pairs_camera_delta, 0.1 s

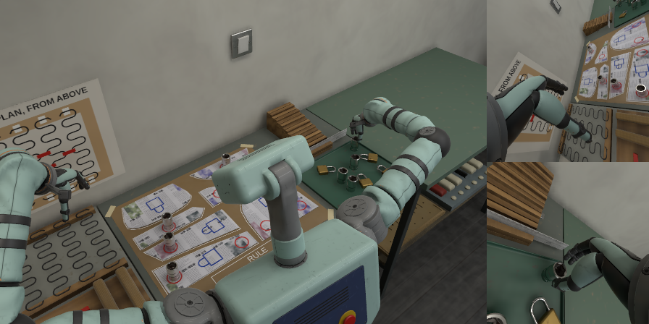R 420 -97 1524, 3 76 65, -10 -65 75, 41, tips 13 12 105, 18 66 106, 3 66 105. L -379 88 924, 3 76 65, -13 65 -75, 81, tips 13 10 103, 18 -89 104, 3 -90 105. Base. Camera 1800, -3 -76 -65

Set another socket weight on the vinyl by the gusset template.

R: position x=+0 y=+12 z=+10 rotation rx=+0.0 ry=+0.0 rz=+0.0 grip=-10 thumb thumb_x=+0 thumb_y=+6 thumb_z=+0 index index_x=+0 index_y=-5 index_z=+0 middle middle_x=+0 middle_y=-5 middle_z=+0 | L: position x=+0 y=+0 z=+0 | base forward=+0 left=+0 turn_left=+0.0
